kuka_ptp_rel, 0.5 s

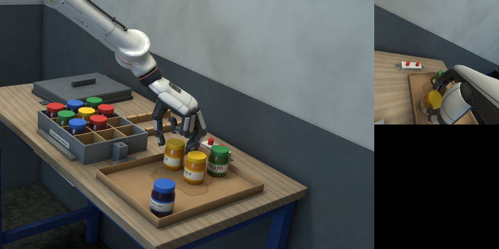R joints 12 20 104 -43 27 44, 701 -167 86, 2 -2 -100, 83 -56 3, 59, tips 21 27 176, 33 107 178, 9 107 178, -14 57 94, -30 56 84. Torso joints 453. Base. Camera 9 -1335 690, 49 79 -38, 87 -48 12

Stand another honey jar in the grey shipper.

PTP_REL {A1 0.03, A2 0.08, A3 -0.07, A4 0.03, A5 -0.01, A6 -0.05}
GRIP(42.0)
SET_thumb({thumb_x 0.0, thumb_y 6.9, thumb_z 0.0})
SET_index({index_x 0.0, index_y -9.7, index_z 0.0})
SET_middle({middle_x 0.0, middle_y -11.5, middle_z 0.0})
